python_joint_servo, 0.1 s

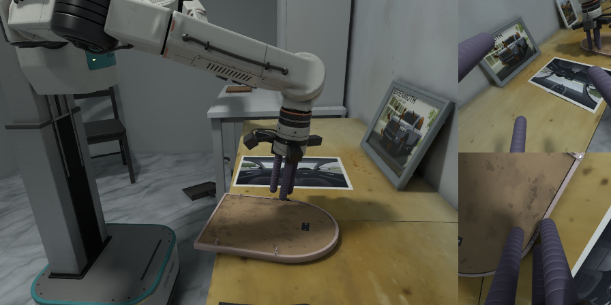R joints 92 43 65 64 77 92 -74, 688 -394 38, -14 -1 -99, -89 44 12, 24. L joints 118 52 34 129 -63 41 132, 599 57 244, 67 -72 -14, -74 -68 -5, 116. Torso joints 712. Camera 651 -1023 376, -11 93 -36, 99 10 -5
right.servo_j([1.602, 0.757, 1.127, 1.113, 1.348, 1.600, -1.285])
right.gripper.move(0.024)
left.servo_j([2.068, 0.901, 0.601, 2.252, -1.105, 0.717, 2.298])
left.gripper.move(0.116)
torso.move(0.712)

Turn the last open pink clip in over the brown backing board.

right.servo_j([1.587, 0.753, 1.129, 1.109, 1.347, 1.579, -1.275])
left.servo_j([2.068, 0.901, 0.601, 2.251, -1.106, 0.717, 2.298])
